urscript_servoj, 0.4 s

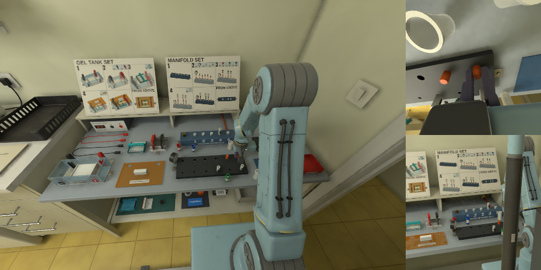R joints 0 29 -6 123 -3 33 -18, 474 -33 35, 0 0 -100, 1 -100 0, 13. Torso joints 445. Base. Head -4 44. Camera 22 178 636, 72 -5 -70, -7 -100 0
servoj([-0.0024, 0.5030, -0.0996, 2.1466, -0.0542, 0.5795, -0.3215])
rq_move(208)
set_torso([0.445])
set_base([0.000, 0.000, 0.0000])
set_head([-0.0732, 0.7707])

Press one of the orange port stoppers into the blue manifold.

servoj([-0.0108, 0.4591, -0.1079, 2.1194, -0.0857, 0.6629, -0.3342])
rq_move(255)
set_base([0.000, 0.000, 0.0001])
